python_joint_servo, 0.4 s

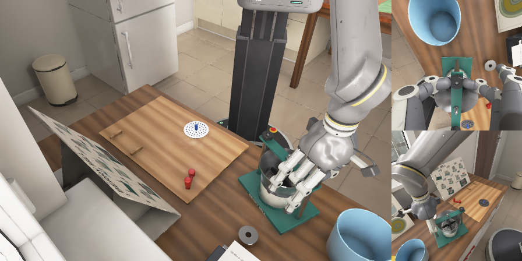R joints -15 65 -3 65 -12 58 48, 735 160 919, 0 1 -100, 61 -79 0, 23, tips 0 -24 157, 30 96 176, 0 22 160, -30 96 175. Torso joints 903. Base. Camera 1193 -23 1461, -72 -16 -68, -22 98 -1
arm.servo_j([-0.260, 1.129, -0.054, 1.140, -0.203, 1.021, 0.833])
arm.gripper.move(0.023)
arm.move_thumb(0.000, -0.024, 0.157)
arm.move_index(0.030, 0.096, 0.176)
arm.move_middle(0.000, 0.022, 0.160)
arm.move_ring(-0.030, 0.096, 0.175)
torso.move(0.903)
base.move(0.000, 0.000, 0.000)

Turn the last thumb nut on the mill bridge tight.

arm.servo_j([-0.312, 1.129, -0.142, 1.147, -0.106, 1.023, 1.165])
arm.gripper.move(0.008)
arm.move_thumb(0.000, -0.010, 0.150)
arm.move_middle(0.000, -0.004, 0.145)
arm.move_ring(-0.030, 0.096, 0.176)
